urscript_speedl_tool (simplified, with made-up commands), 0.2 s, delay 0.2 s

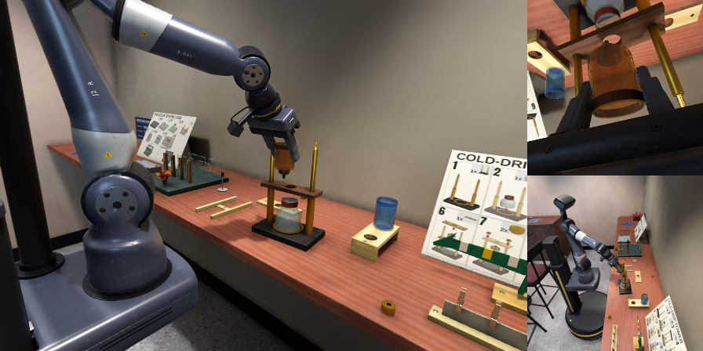R 57 134 683, 38 82 42, -74 0 67, 50. Base. Camera 360, 1 27 96, 100 -4 0

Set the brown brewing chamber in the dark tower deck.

speedl(in_tool([-0.044, 0.006, 0.048, 0.00, 0.00, 0.00]), a=5)
rq_move(151)
set_base([0.000, 0.000, 0.00])
